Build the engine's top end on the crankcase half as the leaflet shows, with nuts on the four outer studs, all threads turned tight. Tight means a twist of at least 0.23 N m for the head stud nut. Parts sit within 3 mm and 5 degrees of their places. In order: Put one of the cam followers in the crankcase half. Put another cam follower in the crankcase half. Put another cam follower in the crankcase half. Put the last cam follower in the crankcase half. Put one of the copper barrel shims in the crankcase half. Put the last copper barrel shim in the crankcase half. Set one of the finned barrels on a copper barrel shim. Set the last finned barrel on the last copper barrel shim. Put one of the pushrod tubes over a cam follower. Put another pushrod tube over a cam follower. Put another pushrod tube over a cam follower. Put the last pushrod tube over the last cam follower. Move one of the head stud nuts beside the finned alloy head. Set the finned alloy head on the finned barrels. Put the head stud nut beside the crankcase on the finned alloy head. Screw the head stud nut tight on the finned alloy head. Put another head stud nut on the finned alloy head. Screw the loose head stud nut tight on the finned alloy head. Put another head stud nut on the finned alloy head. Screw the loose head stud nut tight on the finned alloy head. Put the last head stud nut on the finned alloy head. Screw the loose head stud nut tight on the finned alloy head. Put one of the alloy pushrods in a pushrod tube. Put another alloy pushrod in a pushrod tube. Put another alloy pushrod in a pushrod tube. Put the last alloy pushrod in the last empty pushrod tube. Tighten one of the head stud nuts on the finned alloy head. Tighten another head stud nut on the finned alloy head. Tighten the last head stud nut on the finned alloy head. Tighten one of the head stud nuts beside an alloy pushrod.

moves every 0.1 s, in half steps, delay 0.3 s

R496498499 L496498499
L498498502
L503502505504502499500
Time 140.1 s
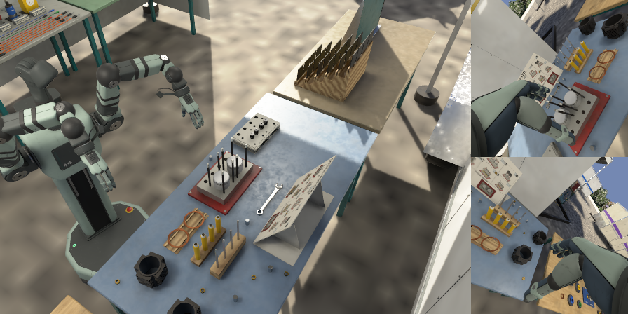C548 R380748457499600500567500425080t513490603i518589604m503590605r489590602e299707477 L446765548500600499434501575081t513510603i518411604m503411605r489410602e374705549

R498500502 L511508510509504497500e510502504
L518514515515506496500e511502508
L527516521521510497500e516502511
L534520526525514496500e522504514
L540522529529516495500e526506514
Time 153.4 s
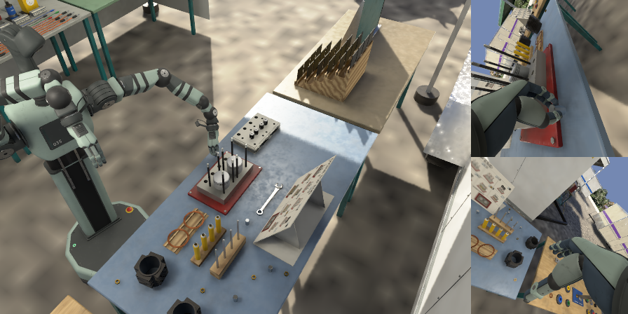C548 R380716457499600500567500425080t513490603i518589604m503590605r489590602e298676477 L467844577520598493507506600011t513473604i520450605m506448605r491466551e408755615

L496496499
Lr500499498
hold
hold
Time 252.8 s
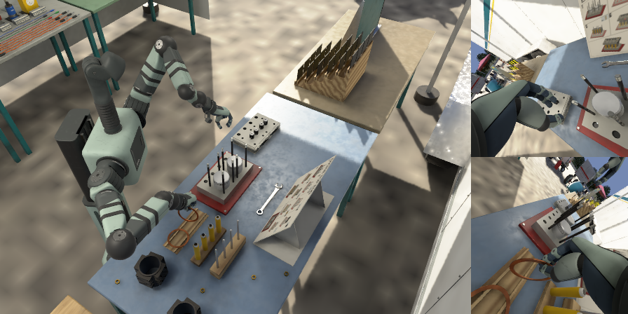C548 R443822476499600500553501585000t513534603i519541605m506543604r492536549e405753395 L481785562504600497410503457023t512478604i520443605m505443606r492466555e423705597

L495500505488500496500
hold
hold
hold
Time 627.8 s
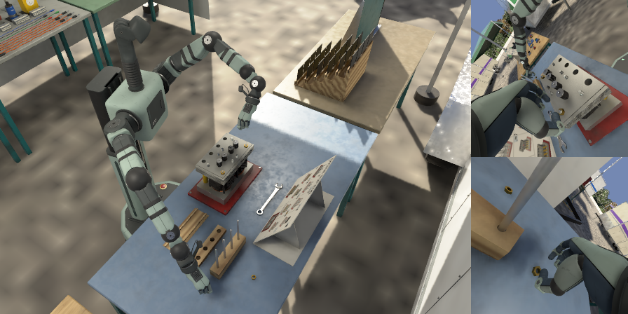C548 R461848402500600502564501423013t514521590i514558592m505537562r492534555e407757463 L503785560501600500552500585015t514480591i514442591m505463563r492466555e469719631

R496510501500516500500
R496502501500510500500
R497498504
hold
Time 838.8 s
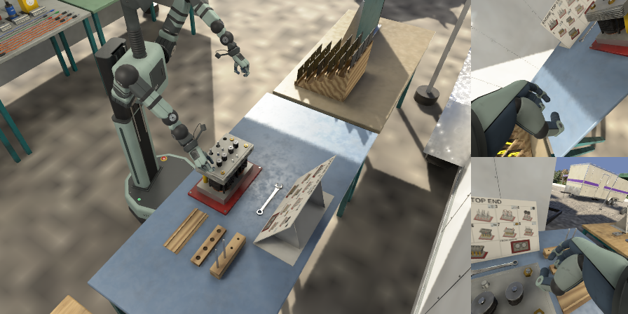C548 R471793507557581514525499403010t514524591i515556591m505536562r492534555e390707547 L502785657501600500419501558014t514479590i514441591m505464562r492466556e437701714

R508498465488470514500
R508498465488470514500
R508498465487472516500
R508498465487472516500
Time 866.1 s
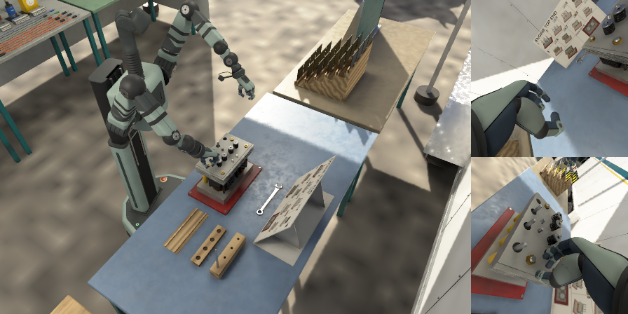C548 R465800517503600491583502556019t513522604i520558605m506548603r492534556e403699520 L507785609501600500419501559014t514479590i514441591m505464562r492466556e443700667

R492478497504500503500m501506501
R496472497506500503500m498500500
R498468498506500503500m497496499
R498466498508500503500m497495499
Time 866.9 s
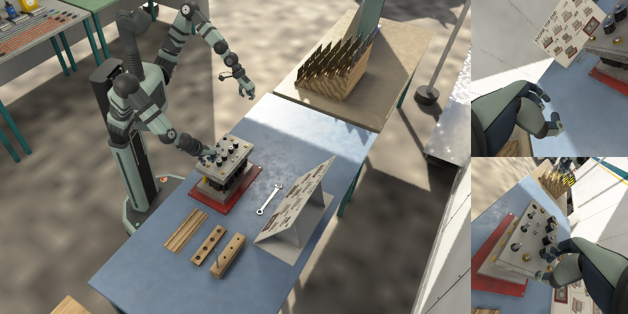C548 R463791515500600497582501557024t512521604i520558606m506559606r492534556e397696519 L508785610501600500419501559014t514479590i514441591m505464562r492466556e443700667

hold
hold
hold
R498498502
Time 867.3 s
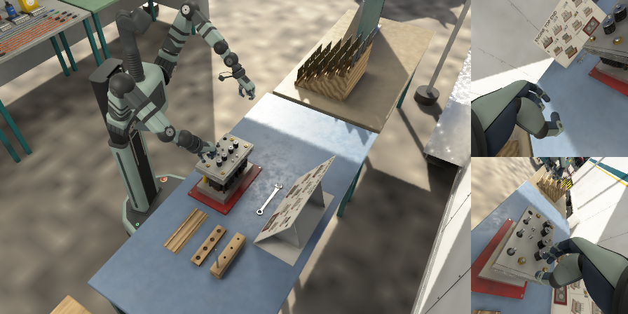C548 R463787515499600500582501557024t512521604i520558606m505558606r492534556e395696519 L508785610501600500419501559014t514479590i514441591m505464562r492466556e443700667

hold
R498500502
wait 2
R498498498
R502500478500506500500
R504504452500514500500
R506506426500520498500
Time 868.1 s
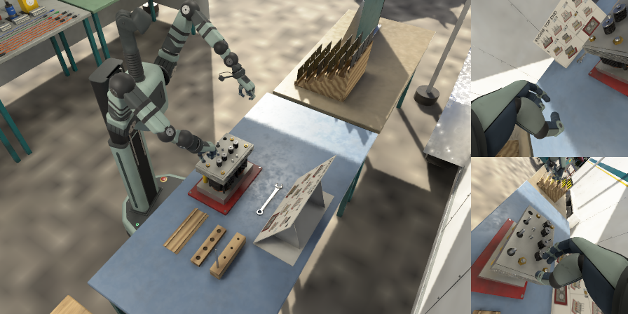C548 R463787515499600500582501557024t512521604i520558606m505558606r492534556e395696519 L508785610501600500419501559014t514479590i514441591m505464562r492466556e443700667

R507508408500524498500
R506508402500524498500
R508508402500526498500
R508508402498526498500
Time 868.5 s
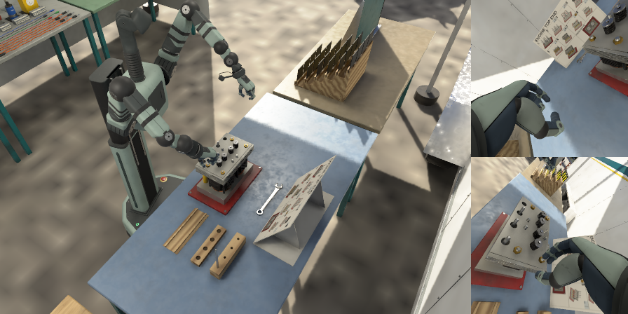C548 R465788503499600501588501547024t512521604i520558606m505558606r492534556e396699512 L508785610501600499419501559014t514479590i514441591m505464562r492466556e443700667

R508508402498526500500
R510506404500526500500
R510508402500526498500
R508508402498526498500
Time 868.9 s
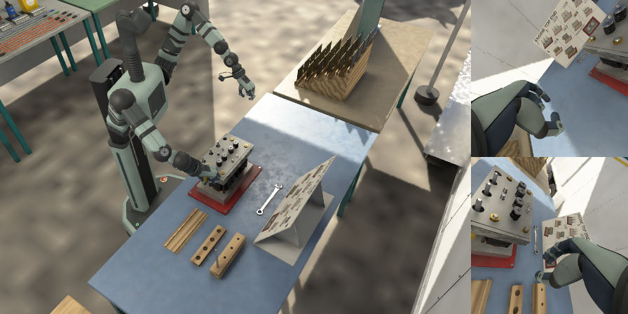C548 R467790480500600501596500529024t512521604i520558606m505558606r492534556e397705503 L508785609501600500419501559014t514479590i514441591m505464562r492466556e443700667

R508508404498526498500
R510506404498526498500
R510506404498526498500
R512508407500526498500
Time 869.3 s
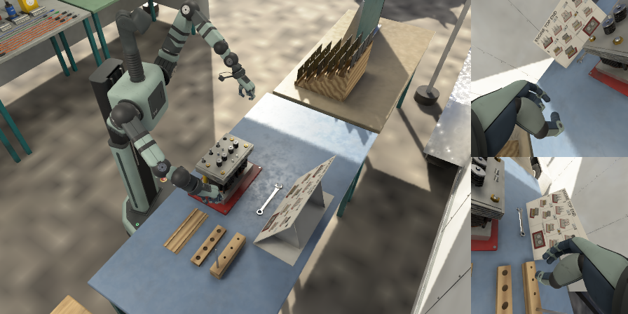C548 R470792458501600501600499509024t512521604i520558606m505558606r492534556e399714494 L508785609501600500419501559014t514479590i514441591m505464562r492466556e443700667

R512510407500528498500
R509518412498528498500
R508528426498526498500
R503534456498522498500
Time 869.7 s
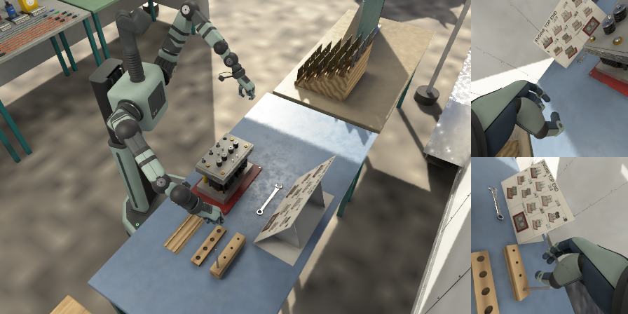C548 R473794436501600502599499489024t512521604i520558606m505558606r492534556e402728485 L507785609501600500419501559014t514479590i514441591m505464562r492466556e443700667

R501534482498516498500
R500518498
R497502504498502500500
hold
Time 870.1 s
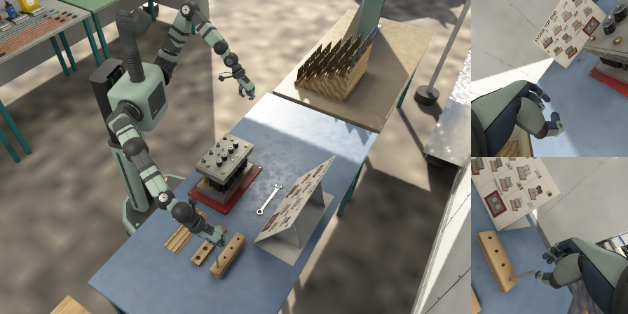C548 R474802422503600501596498471024t512521604i520558606m505558606r492534556e405740482 L508785609501600500419501559014t514479590i514441591m505464562r492466556e443700667

R499498504
hold
hold
hold
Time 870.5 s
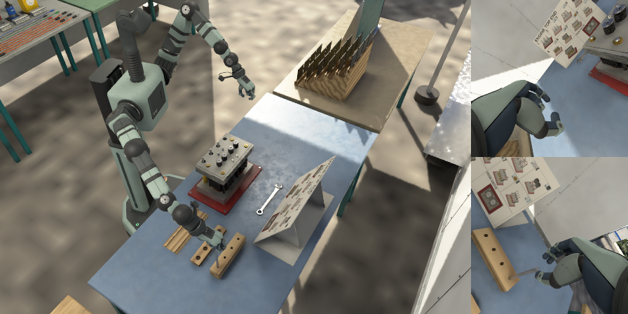C548 R474803422503600501595498469024t512521604i520558606m505558606r492534556e405740482 L507785609501600500419501559014t514479590i514441591m505464562r492466556e443700667

hold
R497496506
R499494508
hold
hold
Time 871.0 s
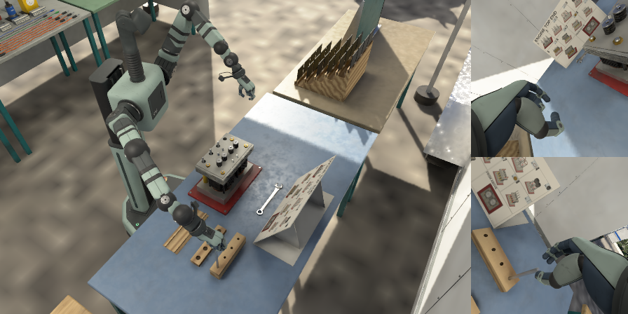C548 R475803422503600500595498469024t512521604i520558606m505558606r492534556e405740482 L507785609501600500419501559014t514479590i514441591m505464562r492466556e443700667

hold
R496514499
R494532497
R496536499
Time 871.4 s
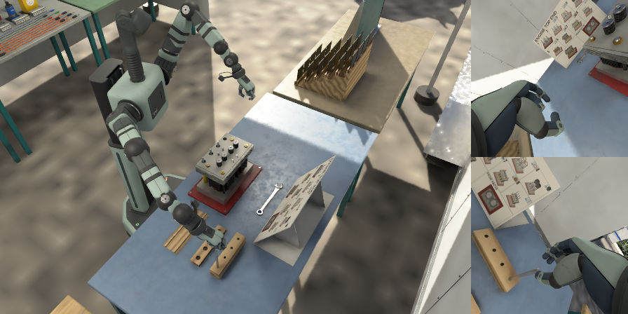C548 R475803422503600500595498469024t512521604i520558606m505558606r492534556e405739482 L508785609501600500419501559014t514479590i514441591m505464562r492466556e443700667

R498530502
R497518504
hold
hold
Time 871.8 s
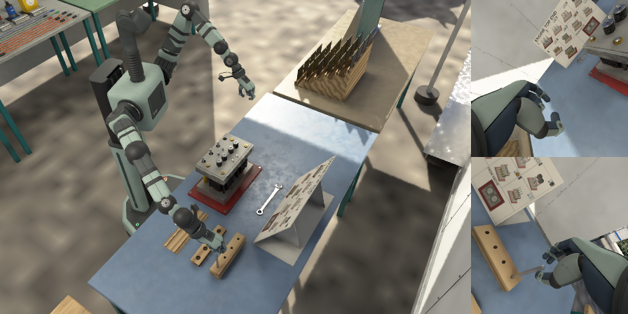C548 R474810421503600500595498469024t512521604i520558606m505558606r492534556e406744481 L508785609501600500419501559014t514479590i514441591m505464562r492466556e443700667

Rt500501500i500498500m500498500
Rt500504500i500494500m500494500
hold
Rt500504500i500494500m500494500
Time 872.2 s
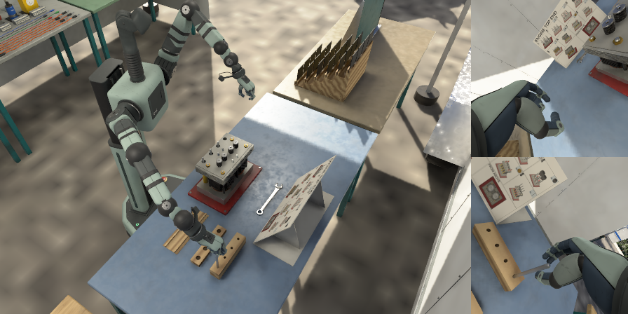C548 R474811421503600500595497469023t512521604i520557606m505558605r492534556e406744481 L507785609501600500419501559014t514479590i514441591m505464562r492466556e443700667

Rt500504500i500494500m500494500
Rt500504500i500495500m500495500
Rt500504500
Rt500504500
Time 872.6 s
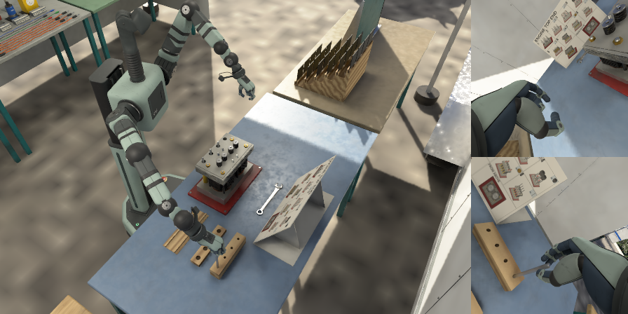C548 R474811421503600500595498469012t513526604i520550606m505550606r492534556e406744481 L508785609501600500419501559014t514479590i514441591m505464562r492466556e443700667

Rt500501500i500499499m500498499
Rt500505498i499496498m500496498r500500499
Rt501508497i499494498m499494497r500500497
Rt500505499i500497500m500496499
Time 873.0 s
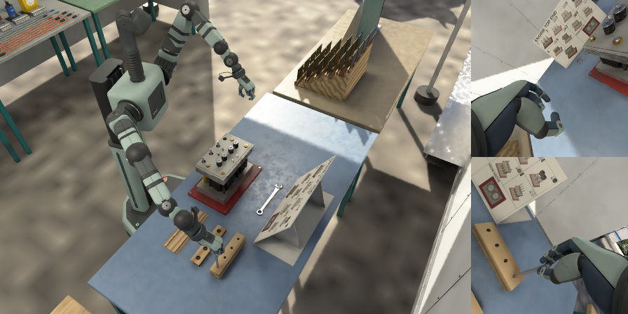C548 R474811421503600500595498469005t513529605i520547605m505548606r492534556e406744481 L507785609501600500419501559014t514479590i514441591m505464562r492466556e443700667

R497494504t500504499m500496499
R497480504t500505498i500499499m500496498r500500498
R499464504t500506498i499498499r500500498
R499456504m499495498r500500498
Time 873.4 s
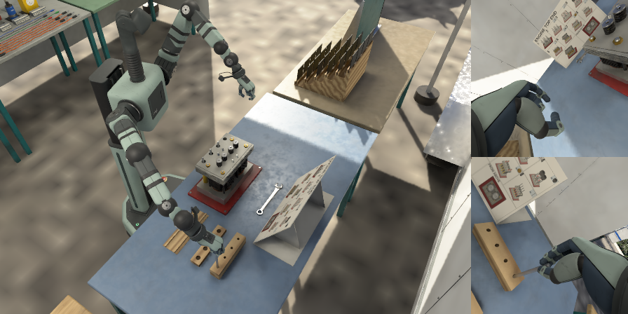C548 R474811421503600500595498469001t513531604i520543605m506546606r492534553e406744481 L508785609501600500419501559014t514479590i514441591m505464562r492466556e443700667

R499454504i500498500r500500498
R499458504t499506498r500500498
R499464504r500500498
R499478504r500501498
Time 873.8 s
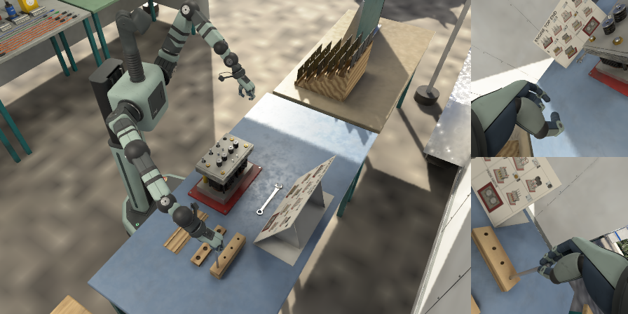C548 R474803421503600500595497469001t514531604i519543604m505546605r492534551e405740482 L507785609501600500419501559014t514479590i514441591m505464562r492466556e443700667

Rt498504499m500496498
Rt498503499i499500500r500501500
Rm500497499
R497496504t499503499i500501500
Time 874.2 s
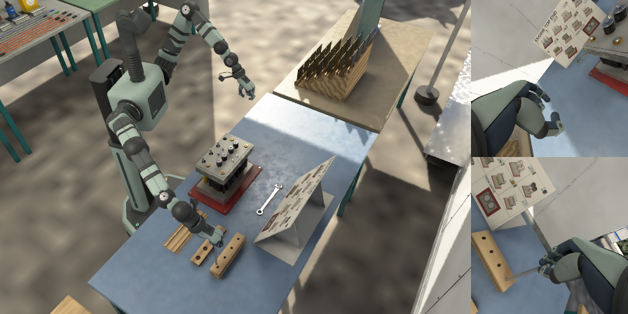C548 R475798421503600500595498469000t514531604i520542605m505546606r492534548e405738482 L507785609501600500419501559014t514479590i514441591m505464562r492466556e443700667

R498496502r500500501
Rr500500502e493504495
Rt499502499
Ri500499500e491506494
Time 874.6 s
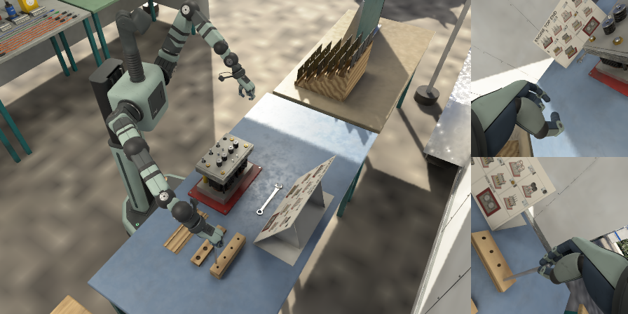C548 R475798421503600500595498469001t513531604i519543605m505546606r492535549e405738482 L507785609501600500419501559014t514479590i514441591m505464562r492466556e443700667

R497498504
R495498503t499504499e495512493
Rt499505499r500500499e497514493
R495498503500502502500e501514496
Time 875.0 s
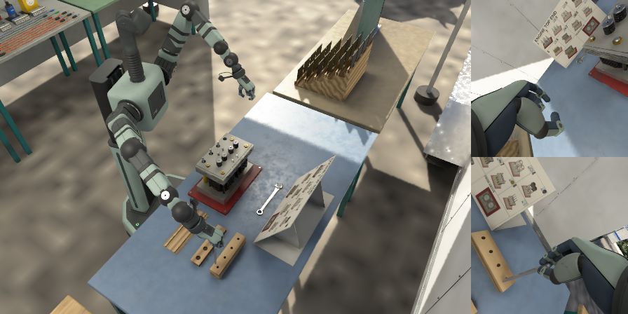C548 R475798421503600501595497469001t513530604i520542605m505546606r492535551e402738481 L507785609501600500419501559014t514479590i514441591m505464562r492466556e443701667

Rm500496498e507518497
Rt499503499m500497498
Rt499502500e512518500
R497494504r500500501
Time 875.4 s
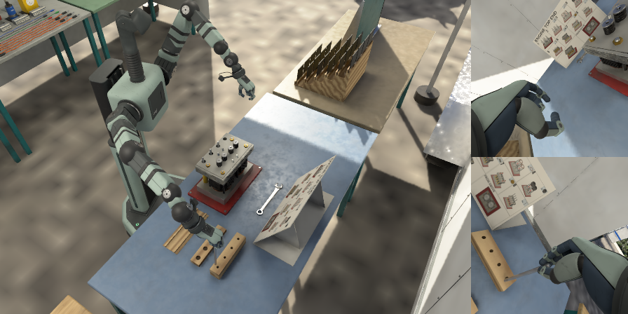C548 R475798421503600500595498469001t513531604i520542605m505546606r492535550e401741479 L507785609501600500419501559014t514479590i514441591m505464562r492466556e443700667

R497490506t499503499
R499480508t499502499m500498499
R498472510i500501500r500500501
R497462516
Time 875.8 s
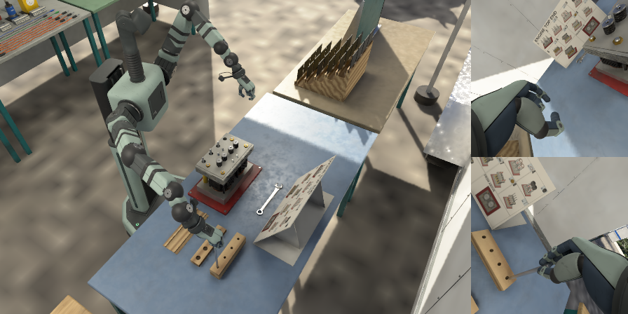C548 R475797421502600500595498469001t513530605i520542605m505546605r492535550e402743479 L508785609501600500419501559014t514479590i514441591m505464562r492466556e443700667

R500452522r500499501
R501442533t500504499i500499500
R501436543m500497499
R501436555t500505499r500501499
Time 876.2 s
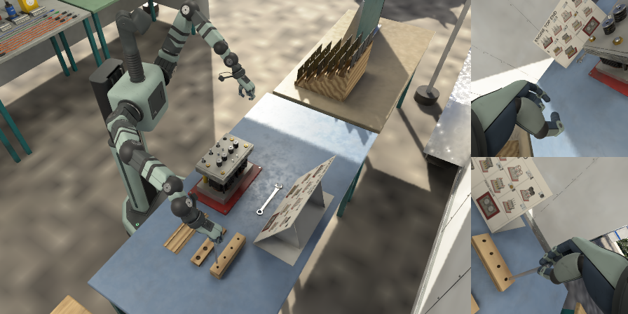C548 R475790424502600500595498469002t513529604i520543605m505546605r492535551e401738480 L507785609501600500419501559014t514479590i514441591m505464562r492466556e443700667

R501438565
R501442577t499503499e472468508
R502448587
R503456594t499502500m500497499
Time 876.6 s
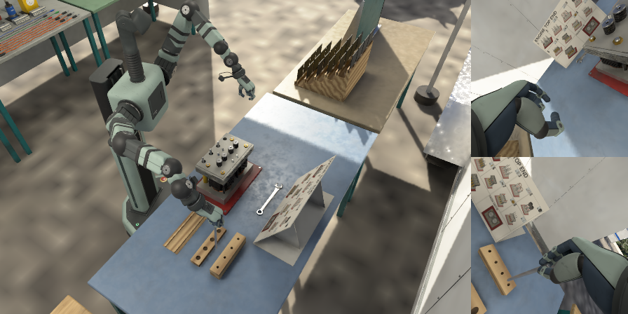C548 R476777435502600500595498469001t513530604i520542605m505546606r492535551e395728483 L507785609501600500419501559014t514479590i514441591m505464562r492466556e443700667

R504460598t499501500i500501500m500498499r500499501
R504464600
R503468602r500499502
R503470604t500501499
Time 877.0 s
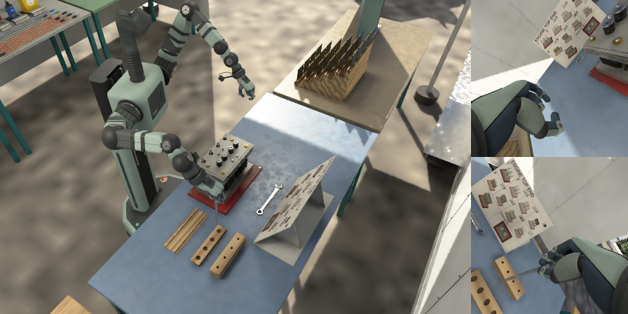C548 R476767455502600499595498469002t513530605i520542605m505546606r492535551e388722484 L507785609501600500419501559014t514479590i514441591m505464562r492466556e443700667

R503470604r500500502
R503470604
R505470604502498500500t500503499e517480521
R505472602t500506499i500498500m500497499r500500499
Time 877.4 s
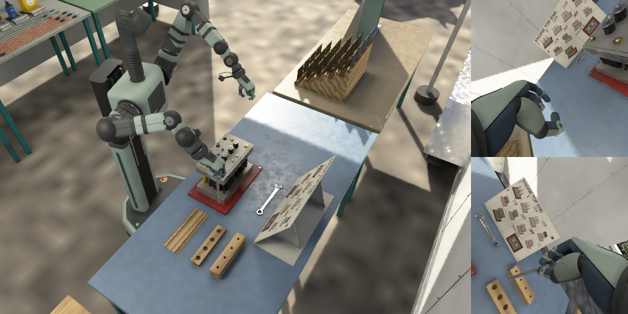C548 R477760477502600499595498469003t513529604i520543605m505546606r492534553e386716488 L508785609501600500419501559014t514479590i514441591m505464562r492466556e443700667

R503472602t500508498i499497499m500496498r500500498
R503470604
R503470604t499505498i500499499r500500498
R503472604t499503499m500496499r500501498
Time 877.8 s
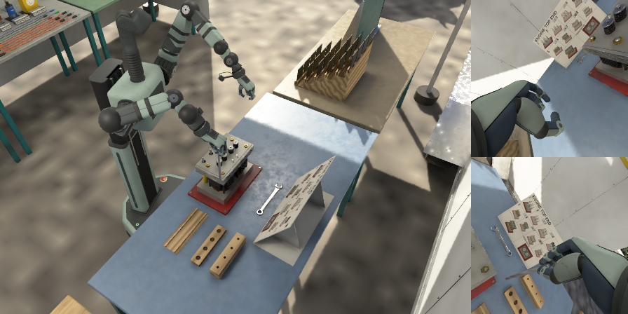C548 R478754500502600500595498470001t513531604i520543605m505546606r492534553e389710494 L508785609501600500419501559014t514479590i514441591m505464562r492466556e443700667

R503474604t499502499i500501500m500497499
R501476604r500501500
R501480602r500500501
R502488598i500499500
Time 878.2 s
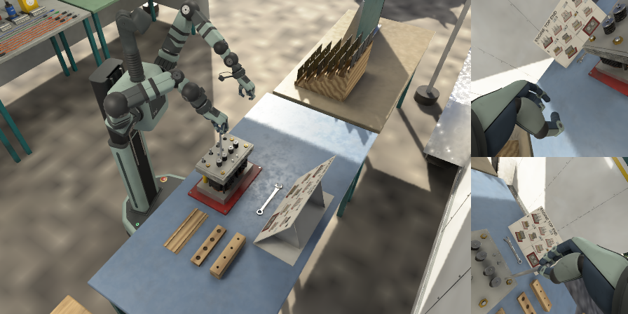C548 R479748523502600499595498469001t513530604i520542604m506546606r492535550e393702506 L508785610501600500419501559014t514479590i514441591m505464562r492466556e443700667

R501498591t499504499
R500510583
R502520575502498500500
R500530563m500496498
